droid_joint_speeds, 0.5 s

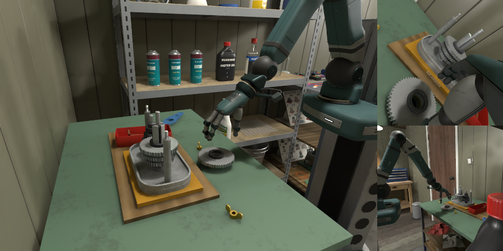R joints -15 18 131 -13 -7, 533 139 881, 14 -4 -99, 93 36 11, 89, tips 15 -6 125, 24 99 125, 7 99 126. Torso joints 566. Camera 716 764 1176, -11 -92 -38, -99 12 1

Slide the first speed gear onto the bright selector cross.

[0.00, 0.15, 0.01, -0.17, 0.00, 0.07, 0.000, 0.000, 0.000, 0.000, 0.000, 0.000, 0.000, 0.000, 0.000, 0.000]
